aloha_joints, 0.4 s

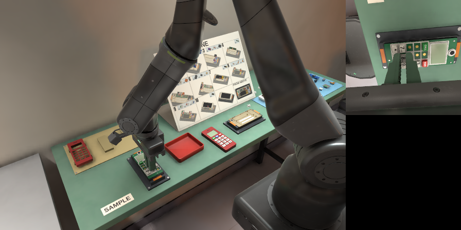R joints -46 41 105 0 34 -45, 391 248 47, 0 0 -100, 100 2 0, 8. Torso joints 462. Base. Camera -87 442 594, 70 -41 -58, -53 -85 -4
[-0.802, 0.724, 1.826, -0.005, 0.592, -0.786, 0.07, 0.462, 0.000, 0.000, 0.000]

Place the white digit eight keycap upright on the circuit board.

[-0.802, 0.724, 1.826, -0.006, 0.592, -0.786, 0.12, 0.462, 0.000, 0.000, 0.000]
